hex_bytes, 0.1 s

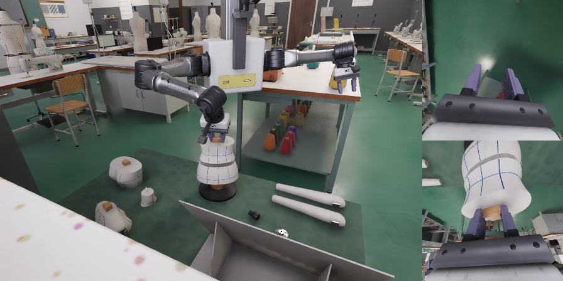R 13 396 793, 10 92 37, -97 0 26, 32. L 613 313 1073, 18 96 -22, -94 24 25, 43. Base. Camera 647, -1 46 89, 100 3 0

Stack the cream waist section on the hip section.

8097FC821800800800FFF8008008008008008008AC800800800
